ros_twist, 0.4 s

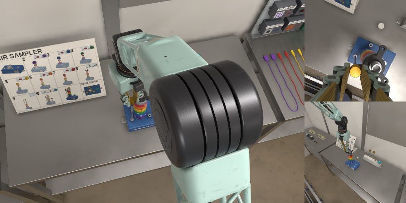R 785 53 1140, 0 0 -100, 29 -96 0, 26. Base. Camera 318 148 2151, 39 -15 -91, -25 -97 5

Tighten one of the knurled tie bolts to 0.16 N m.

twist: {linear: {x: 0.000, y: 0.000, z: -0.002}, angular: {x: 0.00, y: 0.00, z: 0.07}}
gripper: {position: 0.038}
cmd_vel: {linear: {x: 0.000, y: 0.000}, angular: {z: 0.000}}
